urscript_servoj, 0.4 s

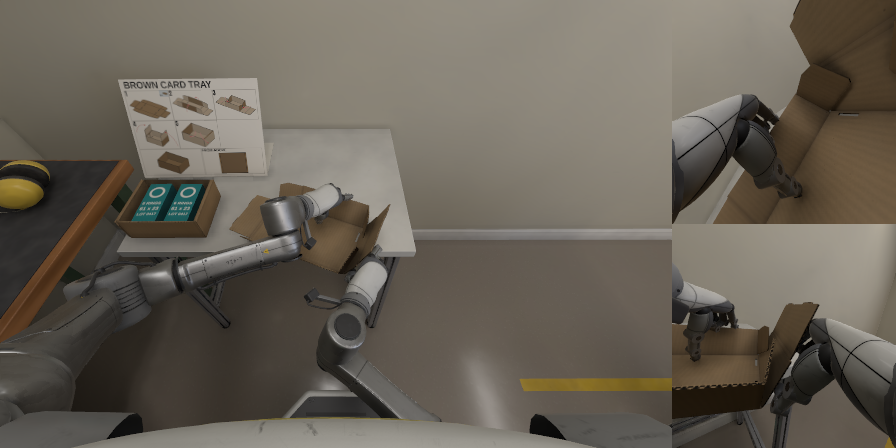R joints -5 6 -53 103 -72 -77 112, 481 -62 34, 69 5 -72, 55 -69 47, 27, tips 15 21 122, 17 81 123, 7 47 80, -11 43 71. L joints 36 33 -64 98 2 -32 36, 655 4 38, 45 -15 -88, -53 74 -40, 69, tips 10 5 133, 16 -112 134, 7 -47 80, -11 -43 71. Torso joints 757. Base. Head 0 52. Camera 125 1 649, 62 0 -79, 0 -100 0
servoj([-0.0904, 0.1006, -0.9208, 1.7959, -1.2505, -1.3364, 1.9569]) # right
rq_move(189) # right
set_thumb([0.015, 0.021, 0.122]) # right
set_index([0.017, 0.081, 0.123]) # right
set_middle([0.007, 0.047, 0.080]) # right
set_ring([-0.011, 0.043, 0.071]) # right
servoj([0.6285, 0.5694, -1.1124, 1.7051, 0.0272, -0.5657, 0.6235]) # left
rq_move(86) # left
set_thumb([0.010, 0.005, 0.133]) # left
set_index([0.016, -0.112, 0.134]) # left
set_middle([0.007, -0.047, 0.080]) # left
set_ring([-0.011, -0.043, 0.071]) # left
set_torso([0.757])
set_base([0.000, 0.000, 0.0000])
set_head([0.0017, 0.9080])

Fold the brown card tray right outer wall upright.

servoj([-0.1344, 0.1904, -0.9314, 1.8974, -1.1908, -1.2647, 1.9326]) # right
rq_move(190) # right
set_thumb([0.015, 0.020, 0.122]) # right
servoj([0.5791, 0.5392, -1.0779, 1.6614, -0.0217, -0.4994, 0.6330]) # left
rq_move(90) # left
set_thumb([0.009, 0.007, 0.133]) # left
set_index([0.017, -0.109, 0.135]) # left
set_torso([0.756])
set_base([0.000, 0.000, 0.0002])
